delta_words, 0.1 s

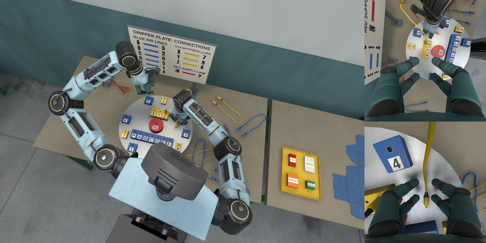R 57 1041 488, 0 100 0, 88 0 -47, 23, tips 19 -19 131, 19 20 131, -19 20 131, -19 -20 131. L -99 785 518, 26 96 2, -4 3 -100, 23, tips 19 20 131, 19 -19 131, -19 -20 131, -19 19 131. Base. Camera 1939, 6 91 41, 100 -7 0

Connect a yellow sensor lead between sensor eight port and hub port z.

R left 2 up 1 near 5 tipaway 0t500500500i500500500m500499500r500500500 L right 0 open 1t500500500i500499500m500500500r500500500 B500500500
